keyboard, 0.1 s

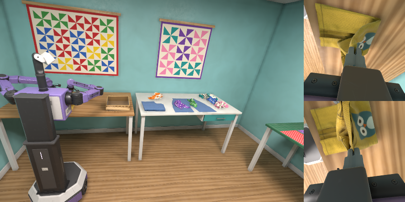R -902 722 1580, -29 95 13, -10 -16 98, 2. L -1023 725 1560, 24 95 21, -19 -16 97, 4. Base. Camera 881, 4 39 92, 100 -9 0

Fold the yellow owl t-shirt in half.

R> x2 L> z2
